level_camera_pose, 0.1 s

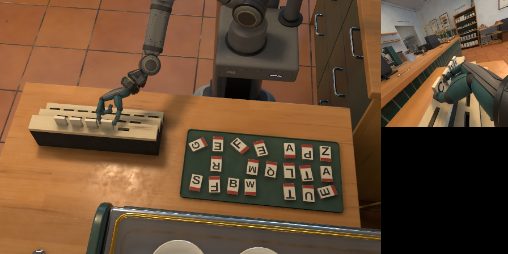R -260 1192 726, -11 42 -90, -99 -4 10, 18, tips 13 18 105, 13 60 105, 6 38 53. Base. Camera 1334, -1 86 51, 100 1 0
R435798432489542410401496510018t500500500i500500500m500500500 B500500500

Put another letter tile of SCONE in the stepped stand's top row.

R435799432490543410401498510003t501511498i501489498
